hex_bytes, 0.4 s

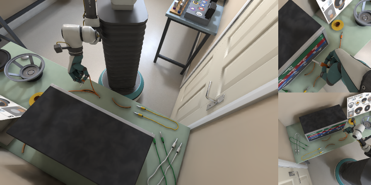R -198 608 364, 60 63 -50, -76 65 -9, 0, tips 18 36 106, 19 57 108, 6 45 62, -10 43 56, -22 42 50. Base. Camera 1632, 11 88 46, 99 -12 0

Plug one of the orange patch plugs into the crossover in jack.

770A02ABF6017D6ADAFFF800800800800800800800800800800800800800800800800800800
